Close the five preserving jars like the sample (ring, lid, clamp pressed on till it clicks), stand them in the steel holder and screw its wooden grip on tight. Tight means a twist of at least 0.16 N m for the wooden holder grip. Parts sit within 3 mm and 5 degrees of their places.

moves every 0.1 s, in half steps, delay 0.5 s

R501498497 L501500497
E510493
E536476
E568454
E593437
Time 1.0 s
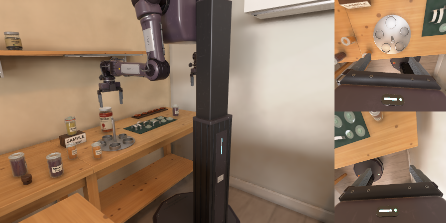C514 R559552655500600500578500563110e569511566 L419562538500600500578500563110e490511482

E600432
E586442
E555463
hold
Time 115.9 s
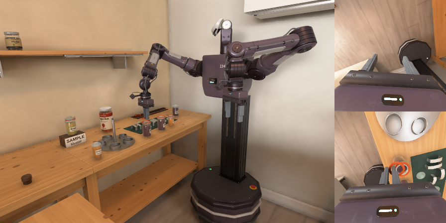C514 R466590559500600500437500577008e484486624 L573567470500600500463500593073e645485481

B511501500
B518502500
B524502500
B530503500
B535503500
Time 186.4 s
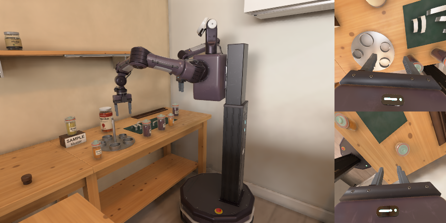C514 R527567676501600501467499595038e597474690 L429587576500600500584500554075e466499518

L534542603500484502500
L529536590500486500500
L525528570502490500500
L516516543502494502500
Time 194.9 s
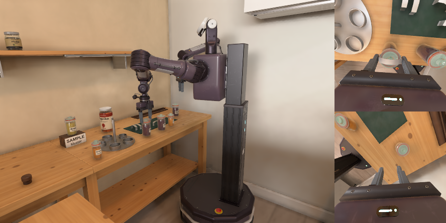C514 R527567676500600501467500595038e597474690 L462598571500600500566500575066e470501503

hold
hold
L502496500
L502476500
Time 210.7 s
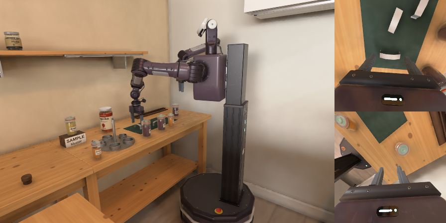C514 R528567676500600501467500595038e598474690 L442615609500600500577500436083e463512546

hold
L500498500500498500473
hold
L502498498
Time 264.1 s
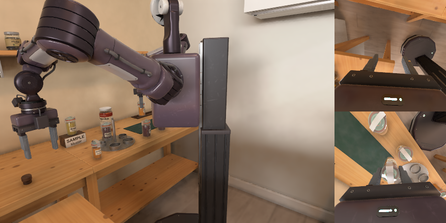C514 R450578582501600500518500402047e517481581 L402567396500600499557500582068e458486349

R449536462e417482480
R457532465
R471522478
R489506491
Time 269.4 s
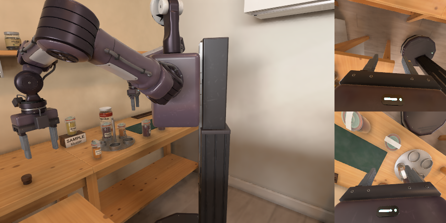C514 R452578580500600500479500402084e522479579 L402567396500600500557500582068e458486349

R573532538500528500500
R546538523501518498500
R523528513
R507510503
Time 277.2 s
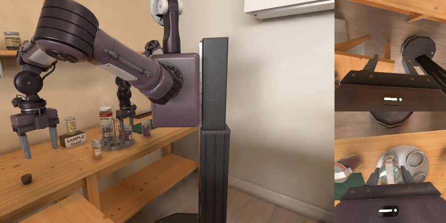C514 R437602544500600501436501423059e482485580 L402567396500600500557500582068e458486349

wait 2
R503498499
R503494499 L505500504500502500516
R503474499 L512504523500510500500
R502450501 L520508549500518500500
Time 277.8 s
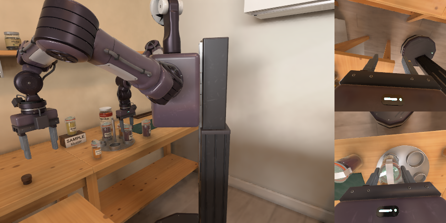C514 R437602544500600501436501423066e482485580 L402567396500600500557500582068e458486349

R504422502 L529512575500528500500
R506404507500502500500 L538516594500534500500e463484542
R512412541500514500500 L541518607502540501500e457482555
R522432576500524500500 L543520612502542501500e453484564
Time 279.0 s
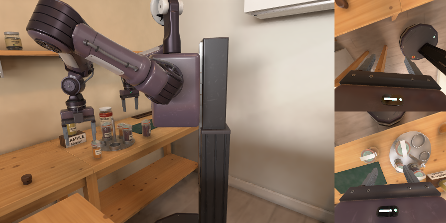C514 R443574567500600500418499443073e514479581 L418576440500600499592501539084e439480377

R511490529 L542520605501540498500e500512610
L539518597502538501500e508514603
R502496496 L531514580502532501500e512512585
L524510559502522501500e512510560
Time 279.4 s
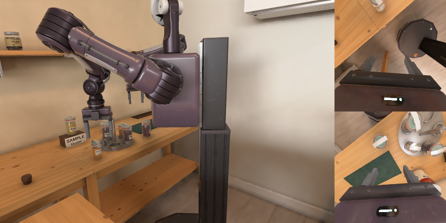C514 R449568589500600499406499465073e520477578 L428581466500600499600500507084e433480401

L513504530502512501500e507506532
L506500507e502502510
hold
hold
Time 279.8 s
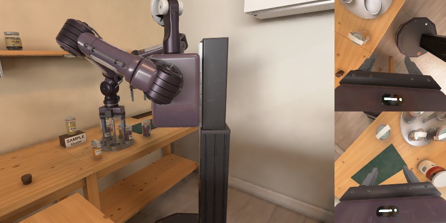C514 R450567595500600500404500471073e521476578 L436585489500600499597500476084e434483423

hold
R503498499
hold
L500498496
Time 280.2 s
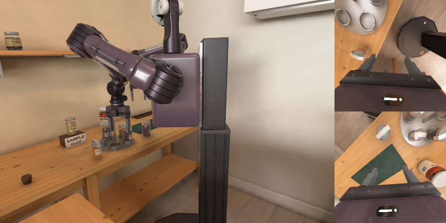C514 R450567594500600500404500471073e521476578 L438586495500600500595500469084e435483427

hold
hold
hold
B500499499
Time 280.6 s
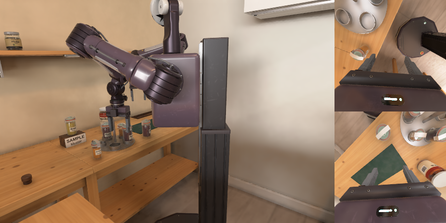C514 R450567594500600500404500471073e521476577 L438586495500600500595500469084e435483427

B501494492
B503484479
B505473465
B506463452
B506456442
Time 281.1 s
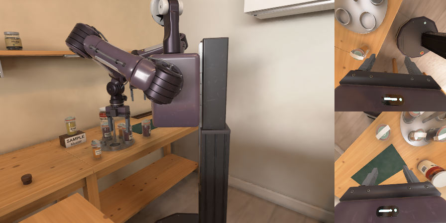C514 R450567594500600500404500471073e521476578 L438586494500600500595500469084e435483427

B507451436
B507450435
B507451437
B506456442
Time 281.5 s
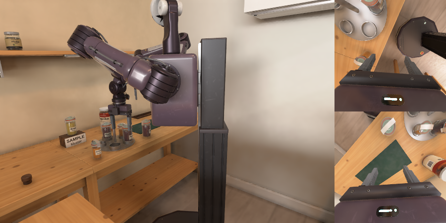C514 R460566607500600500402500478073e531476588 L440586508500600500592500462084e431483446

B506462449
B504471461
B503481476
B501493490
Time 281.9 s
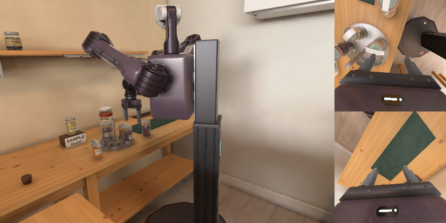C514 R489567639500600500400500497073e556476605 L451586546500600500583500445084e430483486

hold
hold
hold
hold
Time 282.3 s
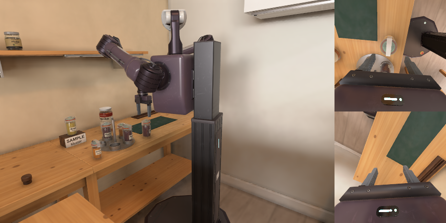C514 R514567657500600500401500511073e573476612 L463586570500600500575500434084e433483509

hold
hold
hold
hold
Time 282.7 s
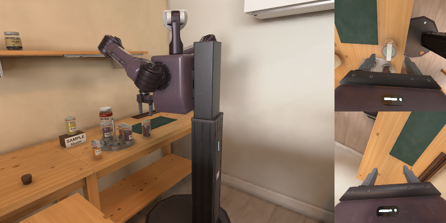C514 R515566656500600500401500512073e573476612 L463586570500600500574500433084e433483510

hold
E502500
E515501
E540504
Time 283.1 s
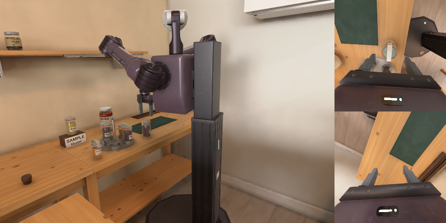C514 R516567657500600500401500512073e573476612 L464586571500600500574500433084e433483510

E571507
E602509
E628511
E644513
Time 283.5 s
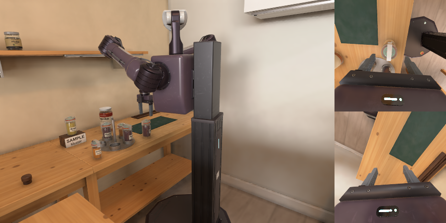C514 R516567657500600500401500512073e573476612 L463586571500600500574500433084e433483510

E651514
E648514
E634512
E611510
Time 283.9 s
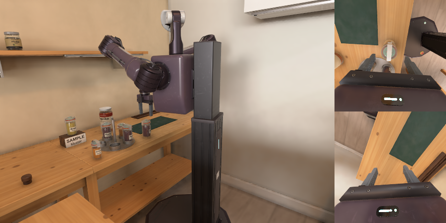C514 R516567657500600500401500512073e573476612 L463586570500600500574500433084e433483510

E580507
E546504
hold
hold
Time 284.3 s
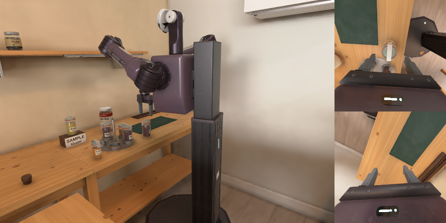C514 R516567657500600500401500512073e573476612 L463586571500600500574500433084e433483510

hold
hold
hold
hold
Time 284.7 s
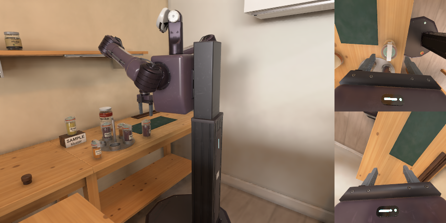C514 R516567657500600500401500512073e573476612 L463586570500600500574500433084e433483510

L498522499500498500500
L494544499
L496552499
L500550500
L501544498502500500500
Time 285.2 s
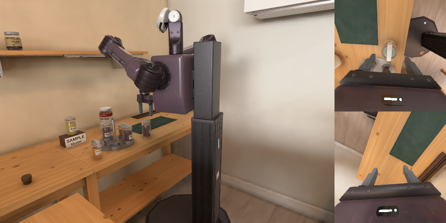C514 R516567657500600500401500512073e573476612 L463586571500600500574500433084e433483510

L501536496
L501524498
L500516498
L500508498
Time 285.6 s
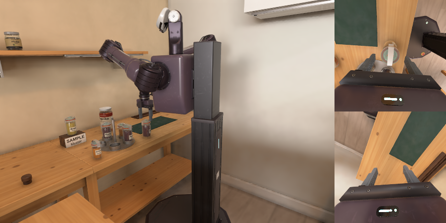C514 R515567657500600500401500512073e573476613 L463597571500600500575500434084e432490513

hold
L501498498
L501498498500500500466
hold
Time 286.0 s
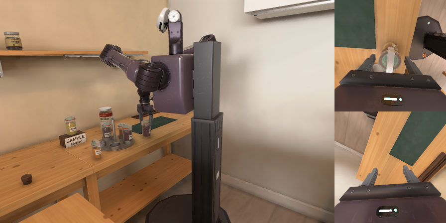C514 R516567657500600500401500512073e573476612 L462603571500600500575500434084e432494515

hold
hold
hold
hold
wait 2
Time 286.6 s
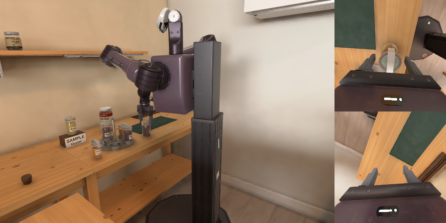C514 R516567657500600500401500512073e573476612 L463603571500600500575500434076e432494515

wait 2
L500476498e505482497
L499450496
L493422489
L484406477
L466404459
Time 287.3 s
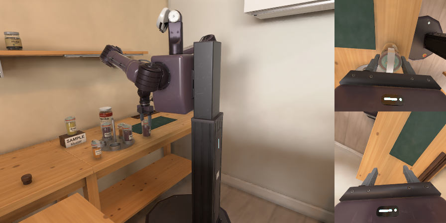C514 R516567657500600500401500512073e573476612 L463603571500600500575500434059e432494515

L452412444e479446421
L443420435e481450412
L440426430e482458408
L434444423e480472406
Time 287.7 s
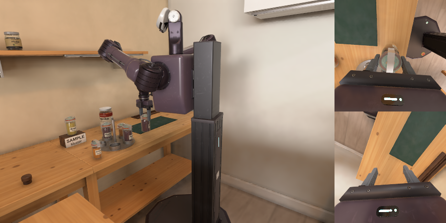C514 R516567657500600500401500512073e573476612 L461589569500600500575500434059e430485508

L427466417e479486404
L424486413e482496406
L424502415e485504411
L432528422e483518428
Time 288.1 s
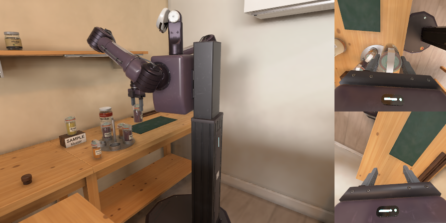C514 R515567657500600500401500512073e573476612 L449571555500600500575500434059e425474489

L441554432e480530449
L460576452e476538479
L477586473e476542504
L488578482e479538513
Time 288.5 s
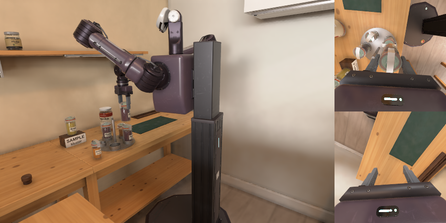C514 R515567657500600500401500512073e573476613 L433568537500600500575500434059e421473467

L493556487e484528512
L496528493e491516506
Le499504504
hold
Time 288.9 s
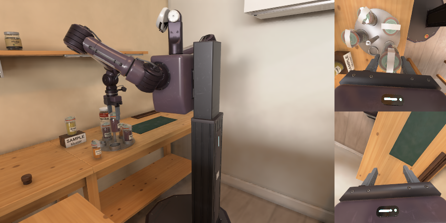C514 R515567657500600500401500512073e573476613 L423584527500600500575500434059e416481460

hold
hold
hold
L500502498
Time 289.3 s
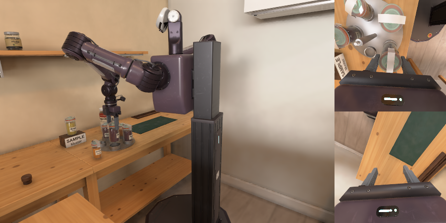C514 R515567657500600500401500512073e573476612 L421592525500600500575500434059e414485461

L498508499
L498518499
L500526498
L501530498
L501528498
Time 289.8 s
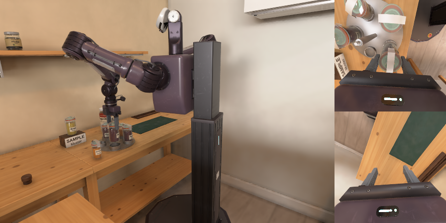C514 R515567657500600500401500512073e573476612 L421593525500600500575500434059e414485461

L501520498
L501512498e493518504
L501506498
hold
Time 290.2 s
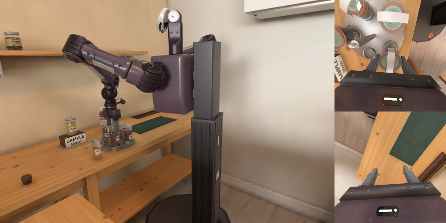C514 R515567657500600500401500512073e573476613 L421598525500600500575500434059e412488463

hold
L500500498500500500514
hold
hold
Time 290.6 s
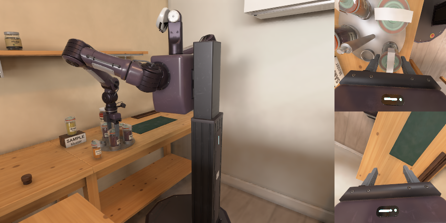C514 R515567657500600500401500512073e573476613 L421602525500600500575500434059e411491464

hold
L501500498
hold
L501486498
L501464498
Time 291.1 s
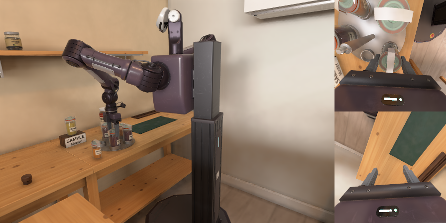C514 R516567657500600500401500512073e573476613 L421602525500600500575500434072e411491464

L499440494500504500500
L495424487500510500500
L488436474500528500500e521464460
L477470456500550500500e513488450
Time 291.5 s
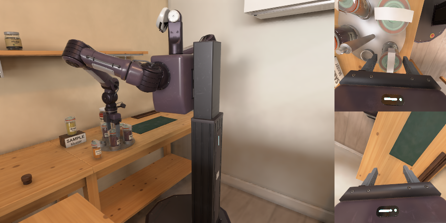C514 R515567657500600500401500512073e573476613 L421601525500600500575500434073e411491464

L471494445500562500500e502514440
L468502444502566500500e497532437
L468506442500568500500e503528442
L470508441500568500500e511514450
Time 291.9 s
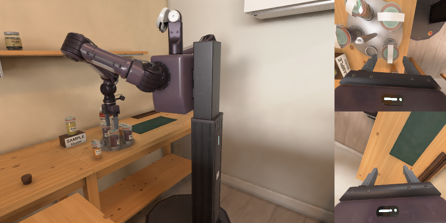C514 R516567657500600500401500512073e573476613 L420588523500600500567500426073e415484457

L472514445500566500500e509522453
L471524449500562502500e504534456
L475530455500556500500
L481526463500544500500
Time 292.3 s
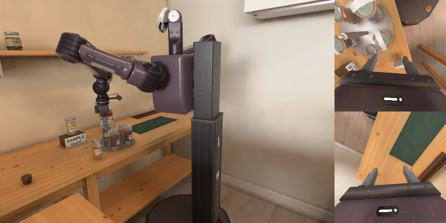C514 R515567657500600500401500512073e573476613 L413588511500600500524500403073e416489443

L488518476500528500500e502518483
L495506489500512502500
hold
hold
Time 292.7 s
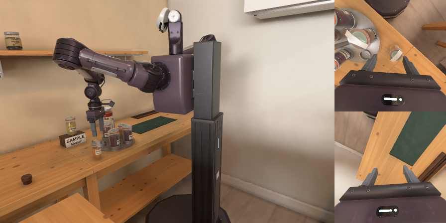C514 R516567657500600500401500512073e573476613 L407592500501600500478500402073e417494433

hold
hold
L500526498e489526507
L500550498500502500500e484538510
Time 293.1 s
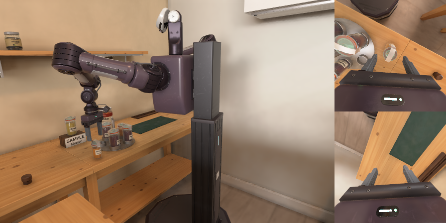C514 R515567657500600500401500512073e573476613 L405595497500600500466500406073e418497430

L501552498e487536505
L501540498e491532504
L501528498e493526506
L501518498e496510507
L500508500e497504505
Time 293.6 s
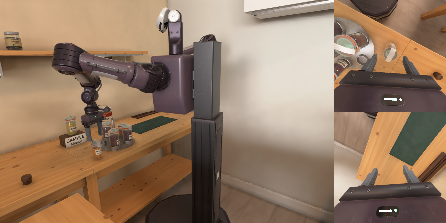C514 R516567657500600500401500512073e573476613 L405599497500600500466500406073e416501431

hold
L501500498
L501500498500500500465
hold
